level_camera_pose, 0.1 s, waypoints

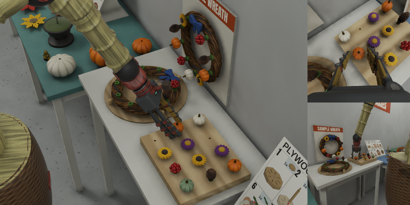R 34 1120 1058, 55 83 -12, -20 -1 -98, 58. Base. Camera 1151, -2 69 72, 100 3 0
R508780515555583488480499402058 B500500500

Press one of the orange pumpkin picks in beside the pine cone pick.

R508780515555583489481499402018 B500501500
